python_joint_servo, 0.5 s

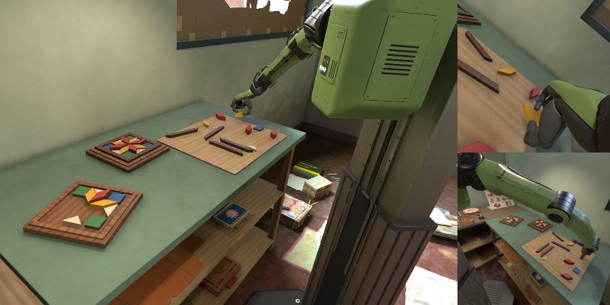R joints -52 72 46 21 101, 155 -756 61, -1 -2 -100, 80 -60 0, 13, tips 18 27 107, 18 65 108, 6 44 65, -10 42 58. Torso joints 807. Base. Camera 420 594 572, -15 -87 -47, -99 12 9
arm.servo_j([-0.901, 1.253, 0.795, 0.364, 1.759])
arm.gripper.move(0.013)
arm.move_thumb(0.018, 0.027, 0.107)
arm.move_index(0.018, 0.065, 0.108)
arm.move_middle(0.006, 0.044, 0.065)
arm.move_ring(-0.010, 0.042, 0.058)
torso.move(0.807)
base.move(0.000, 0.000, 0.000)

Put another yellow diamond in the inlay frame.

arm.servo_j([-0.901, 1.252, 0.799, 0.361, 1.758])
arm.gripper.move(0.000)
arm.move_thumb(0.017, 0.029, 0.106)
arm.move_index(0.018, 0.061, 0.106)
arm.move_middle(0.006, 0.045, 0.065)
arm.move_ring(-0.010, 0.041, 0.058)
torso.move(0.816)
